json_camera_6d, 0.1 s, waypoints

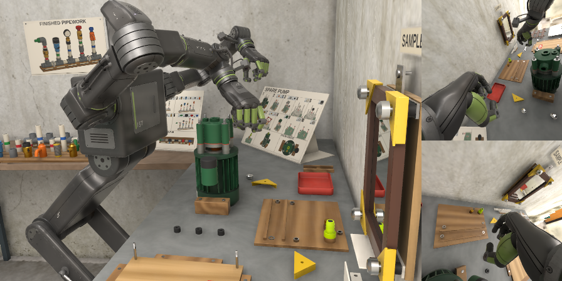R 99 -21 1010, 5 96 27, 65 17 -74, 14, tips 17 27 107, 18 68 108, 6 43 74, -10 40 66, -22 39 59. L 151 -207 1360, -4 100 1, -56 -3 83, 8, tips 18 -30 106, 18 -64 108, 6 -43 74, -10 -40 66, -22 -39 60. Base. Camera 487, -5 -97 -25
{"right": {"position": [0.099, -0.021, 1.010], "rotation": [0.760, -0.211, 0.614, 0.647, 0.169, -0.743], "gripper": 0.014, "thumb": [0.017, 0.027, 0.107], "index": [0.018, 0.068, 0.108], "middle": [0.006, 0.043, 0.074], "ring": [-0.010, 0.040, 0.066], "little": [-0.022, 0.039, 0.059]}, "left": {"position": [0.151, -0.207, 1.360], "rotation": [-0.827, -0.027, -0.561, -0.560, -0.033, 0.827], "gripper": 0.008, "thumb": [0.018, -0.030, 0.106], "index": [0.018, -0.064, 0.108], "middle": [0.006, -0.043, 0.074], "ring": [-0.010, -0.040, 0.066], "little": [-0.022, -0.039, 0.060]}, "base": [0.000, 0.000, 0.000]}

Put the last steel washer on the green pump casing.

{"right": {"position": [0.117, 0.062, 0.979], "rotation": [0.971, -0.107, 0.213, 0.232, 0.234, -0.944], "gripper": 0.014, "thumb": [0.017, 0.026, 0.107], "index": [0.018, 0.068, 0.108], "middle": [0.006, 0.043, 0.074], "ring": [-0.010, 0.040, 0.065], "little": [-0.021, 0.039, 0.059]}, "left": {"position": [0.151, -0.206, 1.360], "rotation": [-0.827, -0.028, -0.561, -0.561, -0.034, 0.827], "gripper": 0.009, "thumb": [0.018, -0.030, 0.107], "index": [0.018, -0.064, 0.108], "middle": [0.006, -0.044, 0.074], "ring": [-0.010, -0.040, 0.066], "little": [-0.021, -0.039, 0.060]}, "base": [0.000, 0.000, 0.000]}
